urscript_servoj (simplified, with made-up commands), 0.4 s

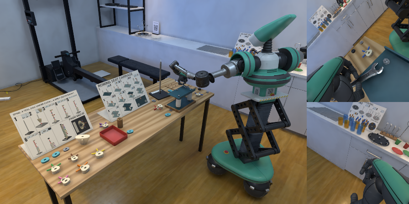R joints 114 78 -116 116 -134 63 -72, 547 -363 169, 27 22 -94, 64 -77 1, 34, tips 16 13 110, 15 80 110, 6 44 74, -10 40 66, -21 39 60. L joints -11 74 24 87 110 -86 -82, 396 489 137, 0 4 -100, -31 95 3, 3, tips 18 -33 107, 18 -58 108, 7 -45 62, -10 -43 56, -22 -42 51. Torso joints 212. Base. Camera -1167 1261 940, 83 -27 -49, -30 -95 1
right: servoj([1.9865, 1.3689, -2.0247, 2.0179, -2.3412, 1.0999, -1.2486])
right: rq_move(165)
right: set_thumb([0.016, 0.013, 0.110])
right: set_index([0.015, 0.080, 0.110])
right: set_middle([0.006, 0.044, 0.074])
right: set_ring([-0.010, 0.040, 0.066])
right: set_little([-0.021, 0.039, 0.060])
left: servoj([-0.1950, 1.2975, 0.4119, 1.5181, 1.9175, -1.4941, -1.4389])
left: rq_move(247)
left: set_thumb([0.018, -0.033, 0.107])
left: set_index([0.018, -0.058, 0.108])
left: set_middle([0.007, -0.045, 0.062])
left: set_ring([-0.010, -0.043, 0.056])
left: set_little([-0.022, -0.042, 0.051])
set_torso([0.212])
set_base([0.000, 0.000, 0.0000])

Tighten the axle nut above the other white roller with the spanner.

right: set_middle([0.006, 0.044, 0.075])
right: set_ring([-0.010, 0.040, 0.065])
right: set_little([-0.021, 0.039, 0.059])
left: servoj([-0.2130, 1.2663, 0.4152, 1.5376, 1.8921, -1.4793, -1.4422])
left: rq_move(255)
left: set_thumb([0.018, -0.041, 0.103])
left: set_index([0.019, -0.051, 0.105])
left: set_ring([-0.010, -0.044, 0.056])
set_base([0.000, 0.000, 0.0001])
